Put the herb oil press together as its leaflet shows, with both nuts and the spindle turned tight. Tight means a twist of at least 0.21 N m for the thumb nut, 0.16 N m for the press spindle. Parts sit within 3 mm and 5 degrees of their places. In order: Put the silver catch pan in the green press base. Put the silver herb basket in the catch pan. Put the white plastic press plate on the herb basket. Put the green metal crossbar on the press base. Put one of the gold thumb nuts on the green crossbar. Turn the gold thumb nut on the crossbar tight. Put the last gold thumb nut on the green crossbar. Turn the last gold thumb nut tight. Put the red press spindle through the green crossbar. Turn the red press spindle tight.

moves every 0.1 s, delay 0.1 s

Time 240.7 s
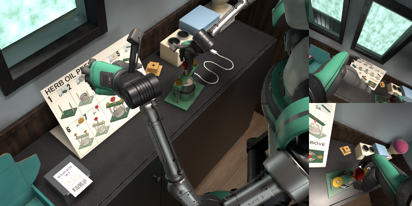C548 R532743516500600499457501590056t515511624i524582626m507582625r490540566l478539560e608659536 L474652416515555582599494486096t515512623i521394624m504394625r487393622l472396602e528690331

R501499500501443500500t500503500i500497499m500497500
R501499501500443500500t501505500i500499500m500498500l501500499
R500499501499447500500t500501500i500499500l501500500
R500499501499458501500t500505500i500495500m500495500
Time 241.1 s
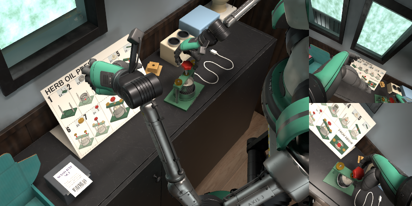C548 R533743516502600500406501533051t515514624i524581626m507580625r490540566l479539559e623649535 L474652416515555582599494486096t515512623i521394624m504394625r487393622l472396602e528690331

R500499501499468501500i500489500
R500499502499473501500i500495500m500495500
R499499501500474501500t500504500i500498500m500495500
R500499501500475501500t500504500i500500499m500495500
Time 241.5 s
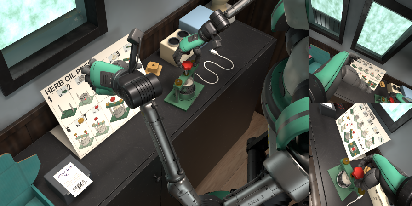C548 R533743516501600500400501492041t515519624i524575626m507574625r490540566l479539560e624646534 L474652416515555582599494486096t515512623i521394624m504394625r487393622l472396602e528690331

R500499501500478501500t500504500
R500500500500493500500i500496499m500499499
R500500499500509500500t500507498i499493499m500497498r500500498l500500498
R501500498500520500500t501512497i499491499m500495498r500500497l500500497
